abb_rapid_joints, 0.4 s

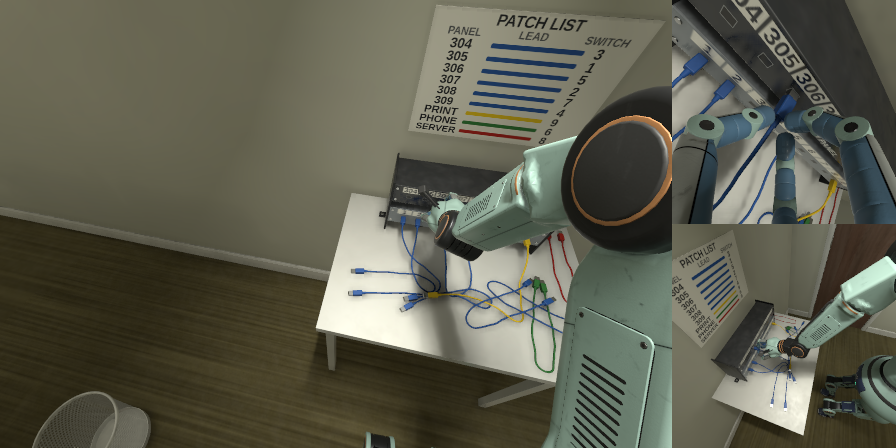R joints -9 30 119 23 -31 53, 598 55 178, 79 -6 -61, 18 -93 32, 14, tips 0 -18 146, 9 4 142, -15 10 146. Torso joints 266. Base. Camera 47 226 758, 61 13 -78, 21 -98 0
MoveAbsJ [-9.3,29.6,118.6,22.6,-30.6,53.5], vmax, fine, tool0;
g_MoveTo 14.4;
Set_thumb [0.0,-17.8,145.8];
Set_index [8.6,4.3,142.1];
Set_middle [-15.0,10.2,146.0];
Set_torso [265.7];
Set_base [0.0,0.0,0.0];

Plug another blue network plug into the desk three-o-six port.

MoveAbsJ [-9.3,29.6,119.0,22.5,-30.9,53.7], vmax, fine, tool0;
g_MoveTo 21.5;
Set_thumb [0.0,-17.2,146.6];
Set_index [14.3,8.0,146.6];
Set_middle [-14.9,8.8,146.6];
Set_base [0.1,0.0,0.0];
